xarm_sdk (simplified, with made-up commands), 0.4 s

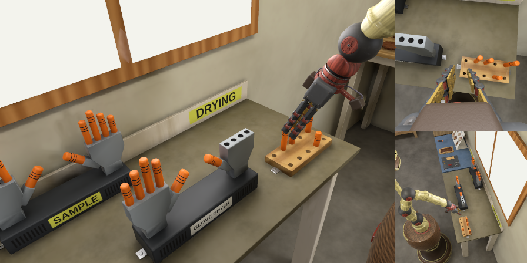R 473 10 182, 39 4 -92, 9 -100 -1, 32. Base. Camera 162 642 651, 62 -53 -57, -69 -72 -8
arm.set_servo_cartesian([472.6, 9.7, 181.6, -179.6, -23.3, 4.8])
arm.set_gripper_position(208)
base.move(0.0, 0.0, 0.0)

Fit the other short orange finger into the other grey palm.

arm.set_servo_cartesian([456.0, -88.0, 139.1, -180.2, -23.0, 7.0])
base.move(0.0, 0.1, 0.0)
